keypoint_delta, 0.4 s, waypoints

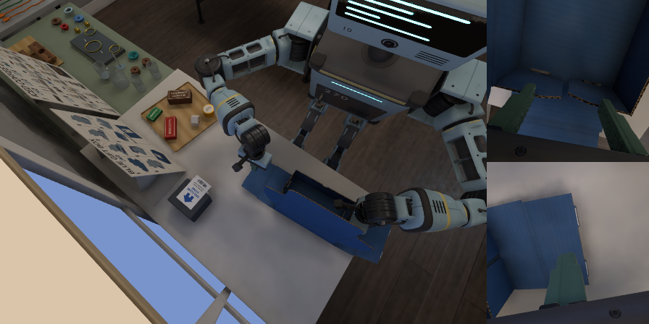R 33 822 332, 2 100 -5, -85 4 52, 0. L 359 832 133, -1 100 0, 53 1 85, 76. Base. Camera 915, -1 92 40, 100 1 0

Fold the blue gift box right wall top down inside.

R462572522526495496518500500 L500504500497501495502500502 B500500500
